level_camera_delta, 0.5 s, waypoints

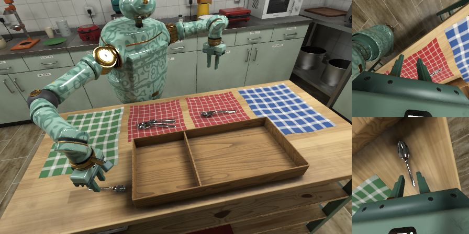R -297 563 346, 2 100 1, -10 1 -99, 32. L 179 446 978, -1 100 0, 77 0 -64, 34. Base. Camera 606, -4 63 77, 100 6 0

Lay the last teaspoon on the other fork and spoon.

R500534502499496501500 L500500500500500500500 B500500500
